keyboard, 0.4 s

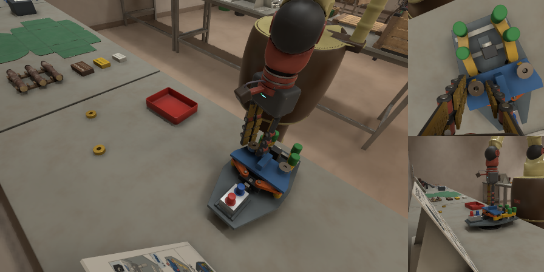R 162 385 378, 0 100 0, 49 0 -87, 35. Base. Camera 504, 6 70 71, 100 -8 0

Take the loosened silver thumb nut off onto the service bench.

> a1 e46
